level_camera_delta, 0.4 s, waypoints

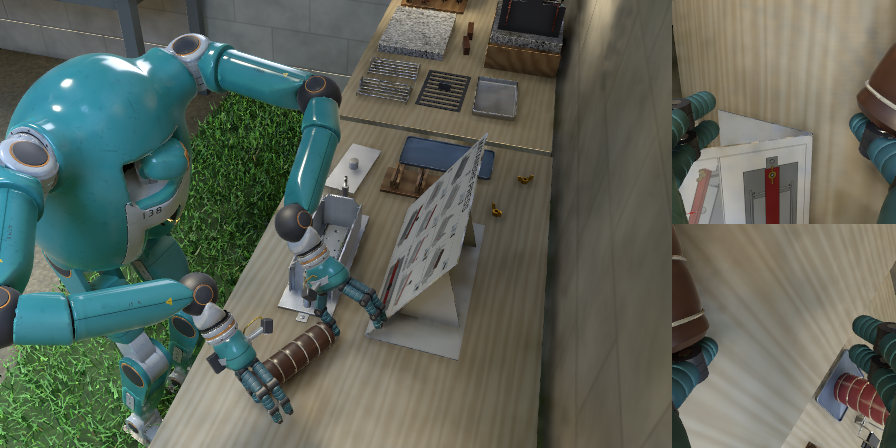R -92 1004 643, 51 77 -38, 45 -61 -65, 98, tips 0 -58 146, 12 57 147, -12 57 147. L 66 996 817, 52 75 -40, -72 64 27, 97, tips 0 58 146, 12 -56 147, -12 -56 147. Base. Camera 1066, 2 67 74, 100 -3 0

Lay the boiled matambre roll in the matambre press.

R501506502500500500501t500500500i500500500m500500500 L499501499500501500501t500500500i500500500m500500500 B500500500
